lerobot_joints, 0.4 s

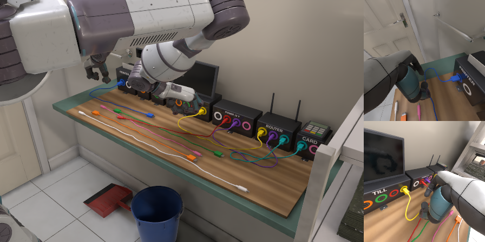R joints 104 26 -131 110 -137 88 -17, 661 -138 100, 33 0 -95, 51 -84 17, 9, tips 24 38 133, 26 79 135, 9 55 93. L joints 102 47 -124 108 -124 93 -8, 630 353 111, 27 5 -96, 12 -99 -2, 13, tips 24 -35 133, 26 -82 135, 9 -54 93. Torso joints 557. Base. Camera -223 -839 730, 66 55 -51, 64 -77 0
{"right_j1.pos": 103.8, "right_j2.pos": 25.6, "right_j3.pos": -130.8, "right_j4.pos": 109.9, "right_j5.pos": -137.5, "right_j6.pos": 88.5, "right_j7.pos": -17.0, "right_grip.pos": 7, "right_thumb_x.pos": 24.0, "right_thumb_y.pos": 37.7, "right_thumb_z.pos": 133.3, "right_index_x.pos": 26.1, "right_index_y.pos": 78.9, "right_index_z.pos": 135.1, "right_middle_x.pos": 8.8, "right_middle_y.pos": 54.5, "right_middle_z.pos": 92.6, "left_j1.pos": 102.2, "left_j2.pos": 47.4, "left_j3.pos": -123.8, "left_j4.pos": 108.3, "left_j5.pos": -123.8, "left_j6.pos": 92.6, "left_j7.pos": -8.4, "left_grip.pos": 11, "left_thumb_x.pos": 24.4, "left_thumb_y.pos": -34.7, "left_thumb_z.pos": 133.0, "left_index_x.pos": 25.6, "left_index_y.pos": -82.2, "left_index_z.pos": 135.4, "left_middle_x.pos": 8.6, "left_middle_y.pos": -54.3, "left_middle_z.pos": 92.6, "t1.pos": 557.3, "forward.pos": 0.0, "left.pos": 0.0, "turn_left.pos": 0.0}

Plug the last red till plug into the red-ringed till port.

{"right_j1.pos": 105.6, "right_j2.pos": 23.8, "right_j3.pos": -132.2, "right_j4.pos": 115.3, "right_j5.pos": -144.2, "right_j6.pos": 80.8, "right_j7.pos": -22.4, "right_grip.pos": 7, "right_thumb_x.pos": 24.1, "right_thumb_y.pos": 37.8, "right_thumb_z.pos": 133.3, "right_index_x.pos": 25.9, "right_index_y.pos": 79.3, "right_index_z.pos": 135.8, "right_middle_x.pos": 8.8, "right_middle_y.pos": 54.6, "right_middle_z.pos": 92.8, "left_j1.pos": 102.2, "left_j2.pos": 47.4, "left_j3.pos": -123.8, "left_j4.pos": 108.3, "left_j5.pos": -123.9, "left_j6.pos": 92.6, "left_j7.pos": -8.4, "left_grip.pos": 11, "left_thumb_x.pos": 24.2, "left_thumb_y.pos": -34.1, "left_thumb_z.pos": 133.3, "left_index_x.pos": 25.5, "left_index_y.pos": -82.4, "left_index_z.pos": 135.5, "left_middle_x.pos": 8.6, "left_middle_y.pos": -54.4, "left_middle_z.pos": 92.8, "t1.pos": 557.4, "forward.pos": -0.1, "left.pos": -0.1, "turn_left.pos": 0.0}
